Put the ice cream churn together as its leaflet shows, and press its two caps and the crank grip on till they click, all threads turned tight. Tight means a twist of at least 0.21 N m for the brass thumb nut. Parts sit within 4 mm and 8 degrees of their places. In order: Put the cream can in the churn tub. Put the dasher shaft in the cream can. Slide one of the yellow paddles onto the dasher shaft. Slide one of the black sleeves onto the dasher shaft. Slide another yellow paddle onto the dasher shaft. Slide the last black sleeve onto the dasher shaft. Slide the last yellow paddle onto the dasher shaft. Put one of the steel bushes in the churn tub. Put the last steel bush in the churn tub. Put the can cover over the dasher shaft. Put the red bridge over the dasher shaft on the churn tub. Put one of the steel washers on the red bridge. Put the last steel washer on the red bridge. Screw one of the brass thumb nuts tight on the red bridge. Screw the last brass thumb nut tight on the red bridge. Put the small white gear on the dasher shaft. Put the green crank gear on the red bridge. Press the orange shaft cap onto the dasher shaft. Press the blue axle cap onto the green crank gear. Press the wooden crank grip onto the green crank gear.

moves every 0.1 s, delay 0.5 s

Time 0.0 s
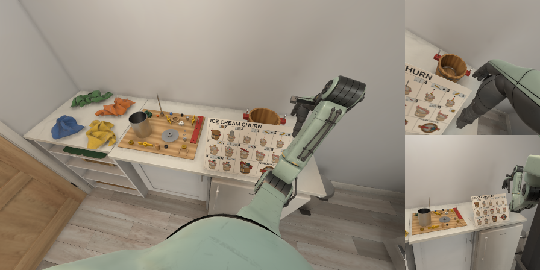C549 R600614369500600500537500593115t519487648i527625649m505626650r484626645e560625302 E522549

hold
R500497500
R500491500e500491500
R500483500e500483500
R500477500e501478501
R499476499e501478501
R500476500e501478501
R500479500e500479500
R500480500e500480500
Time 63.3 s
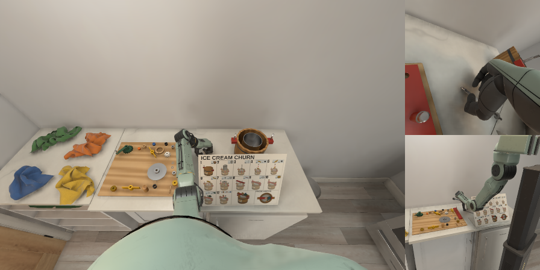C549 R504713396512598484583498556010t522535629i524577630m508552590r487548580e487646300 E475549

Rt500502500i500499501
Rt500505500i500496501
R500502500i500495500
Ri501495500
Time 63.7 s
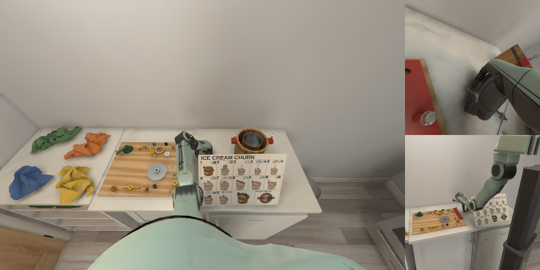C549 R504716396512598485583498556010t522535629i524577630m508552590r487548580e487646300 E475549

R499502499i501495500
Rt500501500i501495501
Rt500503500i500496501
Rt500504500i500495501
Rt500504500i500495500
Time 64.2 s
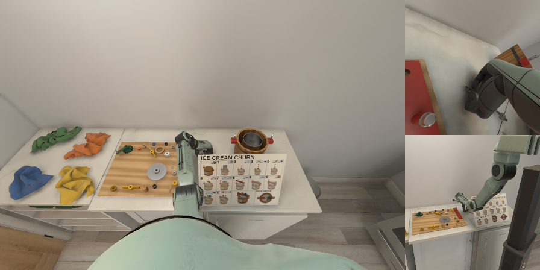C549 R504716396512598485583498556003t522540629i524573630m508552590r487548580e487646300 E475549

Rt500500499i500499500
Rt500502498i500498498m500500498r500500498
Rt501504497i501497498m500499496r500500496
hold
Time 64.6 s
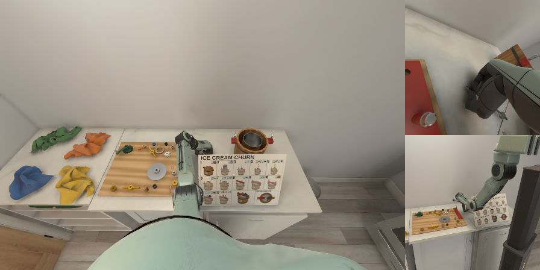C549 R504716396512598485583498556000t522543629i525567631m508552590r487548580e487646300 E475549

Rm500500496r500500496
R499498500t500504499i500496499m500500496r500500497
R499494500m500500496r500500497
R500490500m500500496r500500497
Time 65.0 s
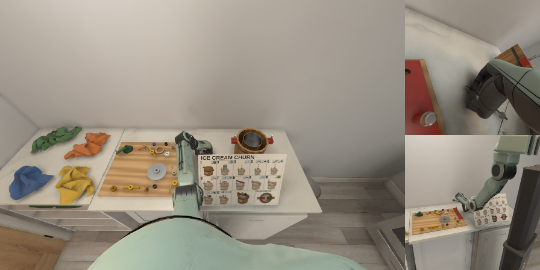C549 R504716396512598485583498556000t522543628i525566630m508552588r487548578e487646300 E475549

R500489500t500503499i500497499m500500496r500501497
R501486500t500502499i500498499m500501498
R501482500501500501500m500501500r500501500
R501477501502500501500m500501502
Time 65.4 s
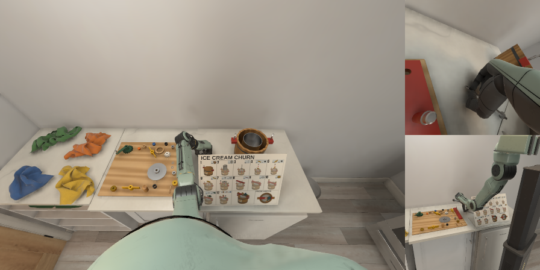C549 R504715396512598485583498556000t522544629i525566631m508552583r487548574e487646300 E475549

R502473501502500501500m500500502r500500501
R502471501502500502500
R502471501502500502500
R502471501502500501500t500502499i500498499r500500501
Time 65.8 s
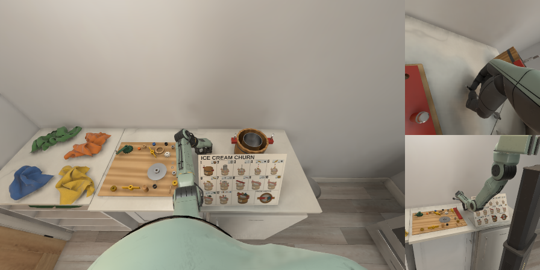C549 R504709396512598485583498556000t522544629i525566631m508553579r487549571e487647299 E475549

R502471501502500501500r500501500
R502471501502500501500t500502499i500498499m500500499r500501499
R502471502502500502500t500503499i500497499m500501498r500501498
R502471502m500501497r500501497
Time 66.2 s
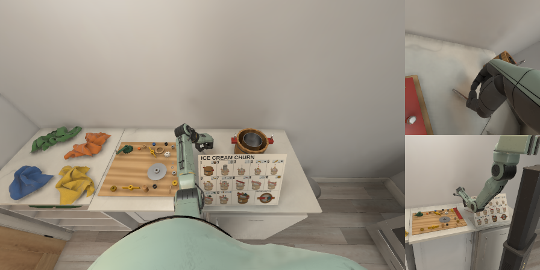C549 R505696396509599489583498556000t522545628i525564630m508553581r487549572e488648297 E475549

R502471501501500501500t500501500i500499500m500500497
R502471501502500502500m500499500r499500500
R502472501502500502500t500501500m500500502r500499502
R502477501502500501500m500500503r500499503
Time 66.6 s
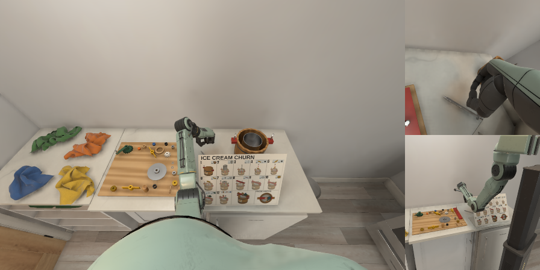C549 R506683397507599493583498556000t522547627i525563630m508553580r487551571e489648298 E475549

R501487501
Rm500500502
hold
hold
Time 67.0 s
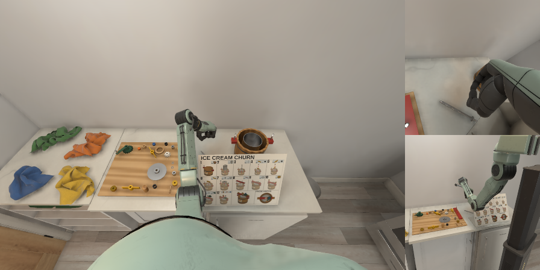C549 R506671398505600496583499556000t522547628i525563630m508553579r486551570e489646300 E475549

R499509500t501499500i500502500m500500502r500499502
R498519499499500499500t500493501i499509500m500500503r500499505
R498530499497499498500t500489502i498513500r500499506
R497537499497499498500t500491501m500500503r500499505
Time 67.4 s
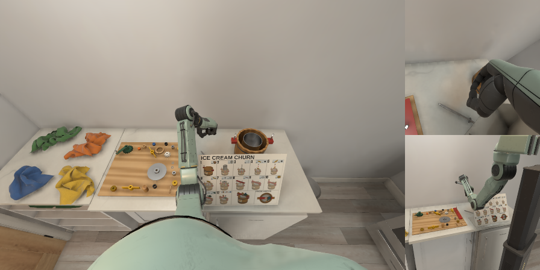C549 R507667398504600497583498556000t522547628i525563630m508553582r486550572e489646301 E475549

R497540499497500498500i499506501
R497540499497500498500m500500505
R497539499497499498500i500501500
R496539498497499498500
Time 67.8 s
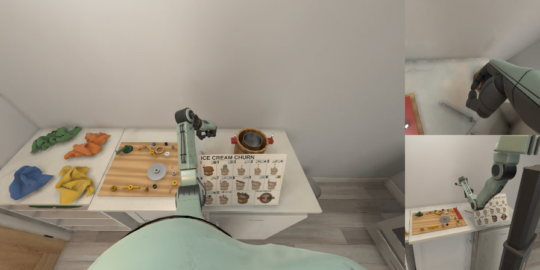C549 R506675398506600494582498557003t522540629i524571630m508553584r487549577e489647300 E475549

R496537498497499498500
R497533499498499498500
R498525500499500498500
R499517500499500499500
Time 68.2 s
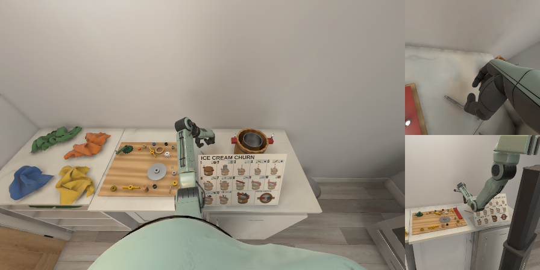C549 R505693397509599489582499557010t522536629i523577631m508553589r487548580e488648298 E475549

R500508500
hold
hold
hold
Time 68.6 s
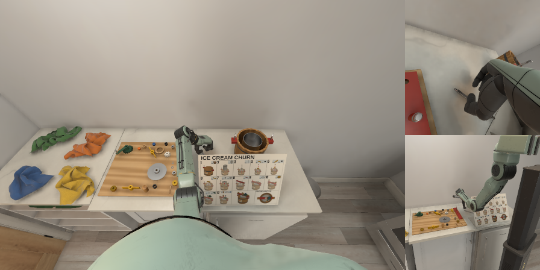C549 R504707396512598485582499558010t522536629i523577630m508553590r487548580e487647299 E475549

hold
R500507500
R500514500
R500516500
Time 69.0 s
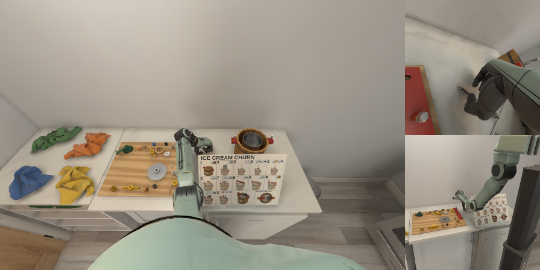C549 R504709397513598485582499558010t522536629i523577630m508553590r487548580e487647299 E475549

R500512500
R500507500
hold
hold
R500501499t500502500i500499501
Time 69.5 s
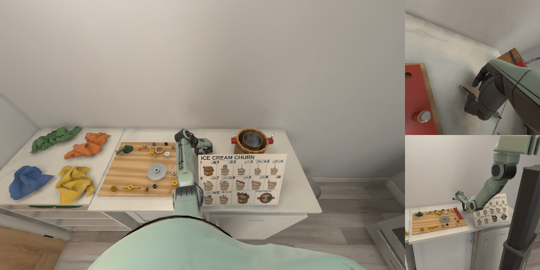C549 R504713397513598484582499558010t522536629i523577630m508553590r487548580e487646300 E475549

Rt500505500i501495501
hold
Ri501495500
Ri500495500
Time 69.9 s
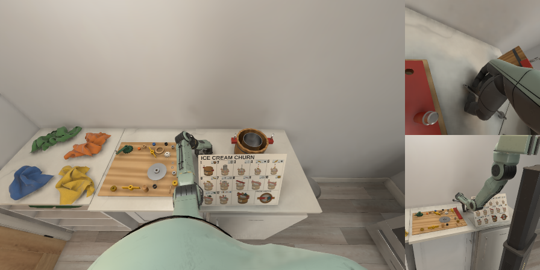C549 R504716397513598485582499558010t522536629i524577630m508553590r487548580e487646300 E475549

R499502500i500495500
Rt500503499i500495500
Rt500504500i501495501
Rt500504500i501496501
